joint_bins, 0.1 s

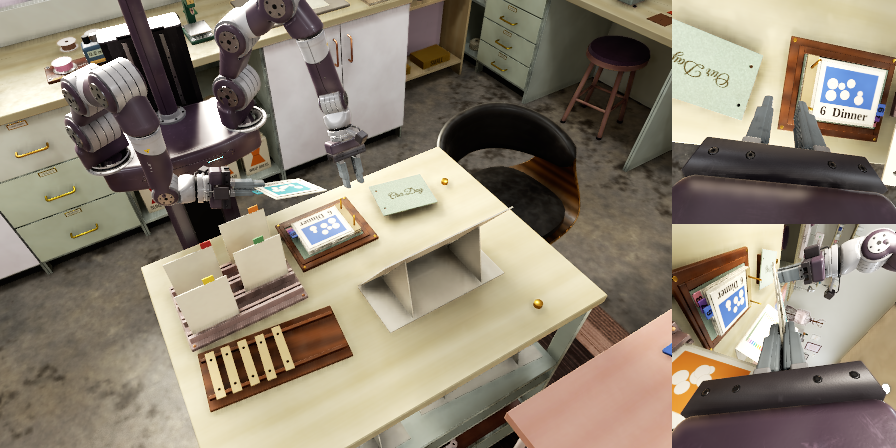R joints -27 33 22 128 -51 -79 64, 335 142 185, 20 95 -22, -34 28 90, 7. L joints 47 14 28 122 -79 -18 -142, 347 397 107, 43 2 -90, 5 -100 0, 30. Torso joints 769. Base. Camera 1259 -17 1011, -64 25 -73, 41 91 -6

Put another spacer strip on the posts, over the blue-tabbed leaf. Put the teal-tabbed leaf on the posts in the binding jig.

122 138 131 121 139 118 136 0 130 126 132 126 131 127 123 82 128 128 128 128
